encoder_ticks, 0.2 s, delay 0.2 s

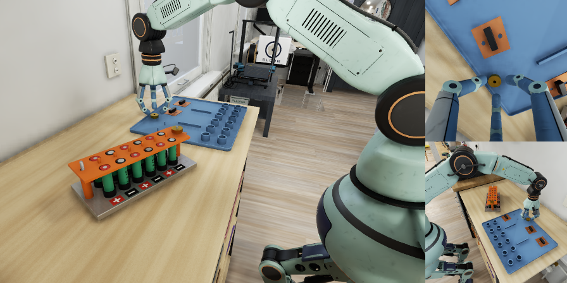R joints 13 45 61 2 64 -139, 602 -143 40, 0 0 -100, -58 82 0, 38, tips 0 -27 147, 23 14 147, -23 14 147. Torso joints 201. Base. Camera 168 508 353, 28 -83 -49, -93 -35 6
2196,2560,2741,2075,2779,466,38,0,-27,147,23,14,147,-23,14,147,201,0,0,2048

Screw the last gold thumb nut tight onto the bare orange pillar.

2195,2577,2747,2075,2756,465,38,0,-27,147,23,14,147,-23,14,147,201,0,0,2048
